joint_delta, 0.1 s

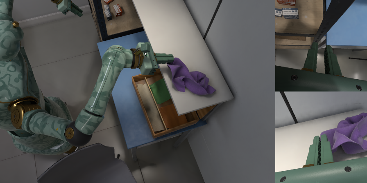R joints 146 47 -94 82 -146 80 25, 740 -361 428, 92 -23 -32, -23 -97 5, 2. L joints 139 62 -92 126 -115 87 23, 546 208 203, 55 -24 -80, -34 -94 5, 14. Torso joints 129. Base. Camera 437 -703 1144, 18 35 -92, 89 -45 0

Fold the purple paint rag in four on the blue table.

R520497505498521527479499 B500500500
